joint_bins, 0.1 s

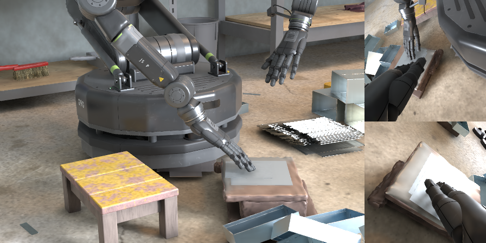R joints 44 12 -71 49 29 -16 -6, 399 -52 87, -8 -11 -99, 58 80 -14, 30, tips 56 104 74, 27 143 97, 5 154 102, -17 145 97, -39 123 85. L joints 20 67 -55 107 49 -19 -28, 286 281 262, -6 13 -99, -41 90 14, 29, tips 55 -104 75, 26 -142 100, 4 -153 102, -18 -145 97, -39 -121 88. Torso joints 11. Camera 1593 -786 657, -84 46 -30, 49 87 -2

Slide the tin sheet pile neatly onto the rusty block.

129 127 126 125 131 130 127 78 128 128 128 128 128 128 128 128 128 128 128 128 128 128 128 128 128 128 128 128 128 128 76 128 128 128 128 128 128 128 128 128 128 128 128 128 128 128 128
